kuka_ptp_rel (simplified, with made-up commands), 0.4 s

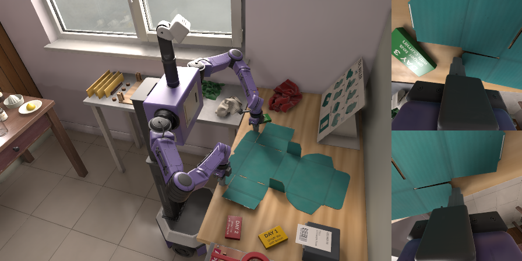R joints 77 57 70 133 -89 -94 122, 314 -185 18, -2 -9 -100, -22 -97 10, 0. L joints 78 62 75 118 -85 -89 75, 411 249 19, 2 10 -100, -22 -97 -10, 0. Torso joints 824. Base. Camera 611 -1069 1219, -31 68 -66, 94 32 -11

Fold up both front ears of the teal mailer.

R: PTP_REL {A1 2.51, A2 1.87, A3 4.41, A4 3.24, A5 5.43, A6 -0.60, A7 -0.36}
L: PTP_REL {A1 3.60, A2 2.30, A3 2.09, A4 2.97, A5 7.16, A6 -0.89, A7 -1.02}
